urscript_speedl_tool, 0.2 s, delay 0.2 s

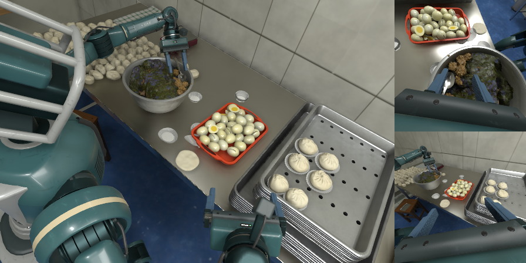R 150 467 232, 18 45 88, 98 -17 -12, 110. L 2 667 899, 26 78 -57, -91 0 -41, 56. Base. Camera 1651, 10 76 64, 99 -12 0

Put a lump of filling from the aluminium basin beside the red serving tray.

speedl(in_tool([0.000, 0.000, 0.000, 0.00, 0.00, 0.00]), a=5) # right
rq_move(0) # right
speedl(in_tool([0.027, -0.012, 0.023, -0.10, -0.01, 0.16]), a=5) # left
rq_move(181) # left
set_base([0.000, 0.000, 0.00])
